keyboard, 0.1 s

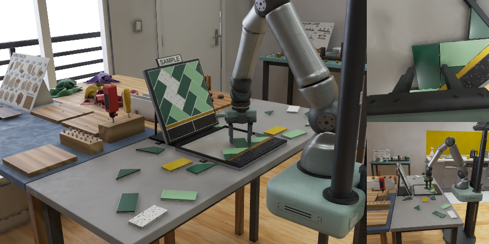R 198 546 1442, 0 100 0, 100 0 4, 57. Base. Camera 581, -1 31 95, 100 3 0

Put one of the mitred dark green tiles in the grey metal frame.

> a2 r7
